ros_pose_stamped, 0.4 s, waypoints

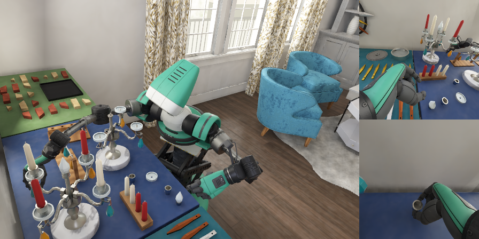R 851 -200 56, 29 30 -91, 72 -70 0, 13, tips 15 27 124, 15 66 126, 6 45 63, -10 41 57, -22 41 51. L 552 370 202, -13 -68 -72, -98 19 0, 14, tips 15 -26 124, 16 -68 126, 6 -43 74, -10 -40 66, -21 -39 59. Base. Camera 1167 648 891, -73 -44 -52, -56 82 9
right_pose: {position: {x: 0.8513, y: -0.1999, z: 0.0557}, orientation: {x: -0.900, y: -0.380, z: -0.197, w: 0.085}}
right_gripper: {position: 0.0133}
right_thumb: {thumb_x: 0.0151, thumb_y: 0.0269, thumb_z: 0.1245}
right_index: {index_x: 0.0150, index_y: 0.0657, index_z: 0.1256}
right_middle: {middle_x: 0.0063, middle_y: 0.0447, middle_z: 0.0628}
right_ring: {ring_x: -0.0096, ring_y: 0.0411, ring_z: 0.0569}
right_little: {little_x: -0.0217, little_y: 0.0412, little_z: 0.0513}
left_pose: {position: {x: 0.5518, y: 0.3699, z: 0.2018}, orientation: {x: 0.589, y: -0.717, z: 0.238, w: 0.288}}
left_gripper: {position: 0.0143}
left_thumb: {thumb_x: 0.0148, thumb_y: -0.0262, thumb_z: 0.1241}
left_index: {index_x: 0.0156, index_y: -0.0677, index_z: 0.1257}
left_middle: {middle_x: 0.0065, middle_y: -0.0434, middle_z: 0.0739}
left_ring: {ring_x: -0.0099, ring_y: -0.0402, ring_z: 0.0661}
left_little: {little_x: -0.0215, little_y: -0.0391, little_z: 0.0593}
base: {forward: 0.0000, left: 0.0000, turn_left: 0.000}

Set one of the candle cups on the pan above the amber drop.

right_pose: {position: {x: 0.8089, y: -0.2224, z: 0.0895}, orientation: {x: -0.907, y: -0.361, z: -0.197, w: 0.090}}
right_gripper: {position: 0.0000}
right_thumb: {thumb_x: 0.0171, thumb_y: 0.0455, thumb_z: 0.1194}
right_index: {index_x: 0.0178, index_y: 0.0478, index_z: 0.1206}
right_middle: {middle_x: 0.0062, middle_y: 0.0448, middle_z: 0.0627}
right_ring: {ring_x: -0.0106, ring_y: 0.0425, ring_z: 0.0556}
right_little: {little_x: -0.0217, little_y: 0.0422, little_z: 0.0512}
left_pose: {position: {x: 0.5516, y: 0.3698, z: 0.2020}, orientation: {x: 0.589, y: -0.717, z: 0.238, w: 0.288}}
left_gripper: {position: 0.0149}
left_thumb: {thumb_x: 0.0150, thumb_y: -0.0259, thumb_z: 0.1242}
left_index: {index_x: 0.0155, index_y: -0.0675, index_z: 0.1256}
left_middle: {middle_x: 0.0057, middle_y: -0.0436, middle_z: 0.0738}
left_ring: {ring_x: -0.0099, ring_y: -0.0402, ring_z: 0.0662}
left_little: {little_x: -0.0213, little_y: -0.0391, little_z: 0.0593}
base: {forward: 0.0001, left: 0.0000, turn_left: 0.000}
